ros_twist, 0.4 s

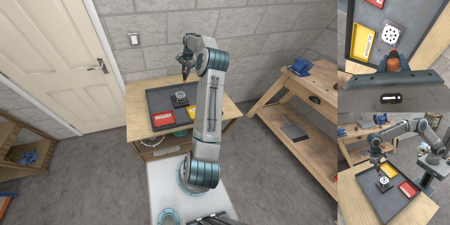R 689 -138 269, -1 1 -100, 86 52 0, 31. Base. Camera -3 135 757, 60 -13 -79, -21 -98 0

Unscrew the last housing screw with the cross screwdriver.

twist: {linear: {x: 0.006, y: 0.000, z: 0.001}, angular: {x: -0.01, y: 0.01, z: -2.23}}
gripper: {position: 0.000}
cmd_vel: {linear: {x: 0.000, y: 0.000}, angular: {z: 0.000}}
